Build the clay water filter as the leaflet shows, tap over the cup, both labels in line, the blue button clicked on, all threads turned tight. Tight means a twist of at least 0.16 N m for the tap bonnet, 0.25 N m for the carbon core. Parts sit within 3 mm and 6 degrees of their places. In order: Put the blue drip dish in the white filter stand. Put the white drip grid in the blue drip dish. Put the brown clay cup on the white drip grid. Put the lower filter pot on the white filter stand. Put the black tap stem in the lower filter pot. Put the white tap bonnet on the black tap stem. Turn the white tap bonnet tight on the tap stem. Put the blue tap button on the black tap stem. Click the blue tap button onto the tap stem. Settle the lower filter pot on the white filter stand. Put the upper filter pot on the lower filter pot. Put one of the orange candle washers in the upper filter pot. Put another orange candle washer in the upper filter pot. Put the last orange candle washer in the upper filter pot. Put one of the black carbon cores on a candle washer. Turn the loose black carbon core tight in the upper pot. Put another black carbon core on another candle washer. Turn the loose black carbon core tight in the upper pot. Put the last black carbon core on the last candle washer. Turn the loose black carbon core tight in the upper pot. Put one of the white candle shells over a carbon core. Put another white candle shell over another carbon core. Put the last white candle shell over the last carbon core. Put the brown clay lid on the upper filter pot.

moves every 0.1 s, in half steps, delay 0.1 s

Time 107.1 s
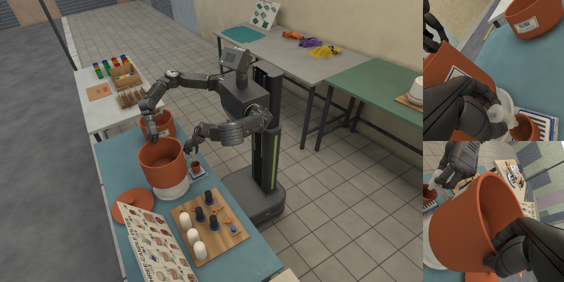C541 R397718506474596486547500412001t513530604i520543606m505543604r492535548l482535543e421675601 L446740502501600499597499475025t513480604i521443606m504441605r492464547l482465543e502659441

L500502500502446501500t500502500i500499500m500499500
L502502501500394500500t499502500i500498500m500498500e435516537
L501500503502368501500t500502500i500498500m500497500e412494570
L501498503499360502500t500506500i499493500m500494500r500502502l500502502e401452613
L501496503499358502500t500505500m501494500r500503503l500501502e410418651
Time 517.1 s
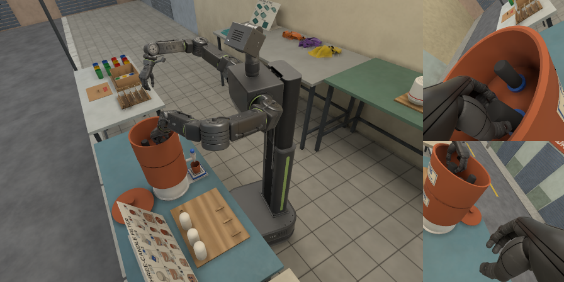C541 R394668566500600500451500413022t513522605i520557605m505556605r492534556l482533550e468639621 L419692474500600500588500452028t519481604i519439605m504443605r492467549l482467544e489630408

hold
Lt489480493l500499499
L504498500500498500500t494490498i500506499m501504499
L504498500500490500500t501500500i500499500m500501500r501501500l500500501
L504498500500484500500t500501500m500499500l500501501
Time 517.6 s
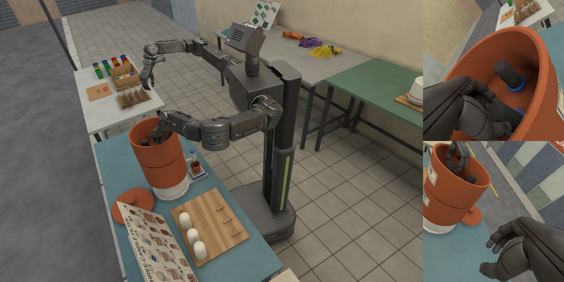C541 R394668566500600500451500413022t513522605i520557605m505556605r492534556l482533550e468639621 L419692474500600500588500452029t518482604i520439605m505442605r491466548l482465543e489630408

L504498500500480500500t500501500i500498500m500498500
L504498500500482500500t500502500i500498500m500498500
Lt500502500i500497500m500497500
L504478498500494500500t498507500i500493500m500491500r500500502l500500501
L504440498t496506500i500495500m501491500r499500504l501502502e511470505
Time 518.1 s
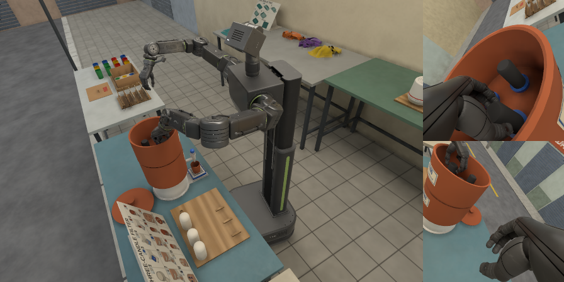C541 R394668566500600500451500413022t513522605i520557605m505556605r492534556l482533550e468639621 L420692474500600500593500463035t519485605i520436606m504438605r492467548l482466544e488629409

L503400492t495505500m501494500l501501504e522454502
L503378480t496502500
L498386454500498500500t498504500i500496500m500497500r500500502
L495416417500494500500t499509500i500491500m500492500r500500502l500500502
L493456387500492500500t499508500m500492500
